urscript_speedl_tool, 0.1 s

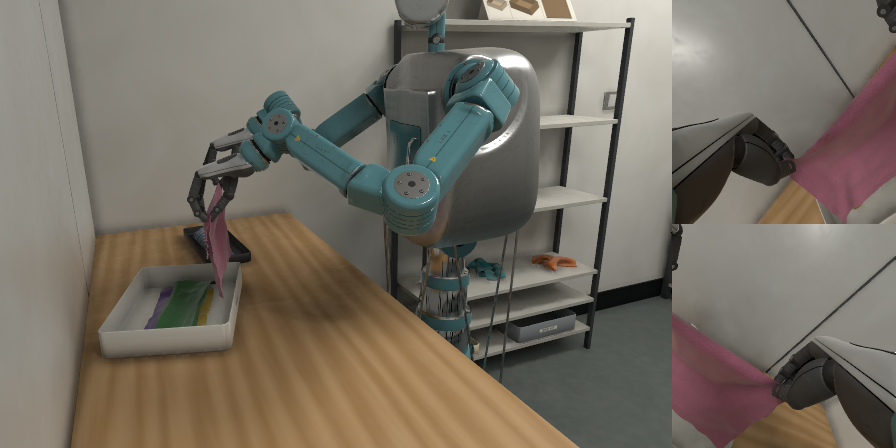R -279 247 1208, -27 96 -3, -96 -27 -11, 0, tips 15 42 123, 20 56 125, 4 57 124. L -254 268 978, -27 96 -3, 96 27 11, 0, tips 14 -42 123, 19 -56 125, 4 -54 124. Base. Camera 532, -1 29 96, 100 2 0

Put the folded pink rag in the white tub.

speedl(in_tool([0.000, 0.071, 0.093, 0.00, 0.00, 0.00]), a=5) # right
rq_move(255) # right
set_thumb([0.000, 0.000, 0.000]) # right
set_index([0.000, 0.000, 0.000]) # right
set_middle([0.000, 0.000, 0.000]) # right
speedl(in_tool([-0.004, -0.068, 0.102, 0.00, 0.00, 0.00]), a=5) # left
rq_move(255) # left
set_thumb([0.000, 0.000, 0.000]) # left
set_index([0.000, 0.000, 0.000]) # left
set_middle([0.000, 0.000, 0.000]) # left
set_base([0.000, 0.000, 0.00])
